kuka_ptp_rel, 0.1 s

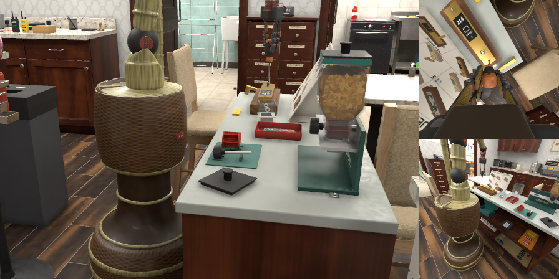R joints -49 9 24 84 0 63 154, 416 437 1003, 0 0 -100, -96 27 0, 31. Torso joints 117. Base. Camera 1109 -1416 1241, -45 83 -33, 88 48 0

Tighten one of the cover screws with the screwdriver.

PTP_REL {A1 0.00, A2 -0.12, A3 -0.25, A4 -0.17, A5 0.03, A6 0.53, A7 -0.76}
GRIP(0.0)
